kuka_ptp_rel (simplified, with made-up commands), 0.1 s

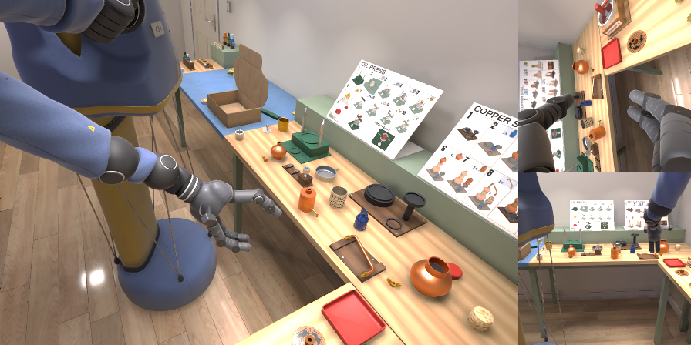R joints 41 110 -91 135 13 -22 -105, 495 -593 229, 78 3 -63, -61 -16 -77, 94, tips 0 -64 177, 15 52 178, -15 52 178. Torso joints 833. Base. Camera 488 -1093 765, 1 81 -59, 100 2 4

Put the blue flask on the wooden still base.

PTP_REL {A1 0.51, A2 -3.00, A3 2.20, A4 -1.13, A5 -4.04, A6 -1.54, A7 7.01}
GRIP(75.5)
SET_thumb({thumb_x 0.0, thumb_y 2.3, thumb_z 0.0})
SET_index({index_x 0.0, index_y -3.5, index_z 0.0})
SET_middle({middle_x 0.0, middle_y -3.6, middle_z 0.0})
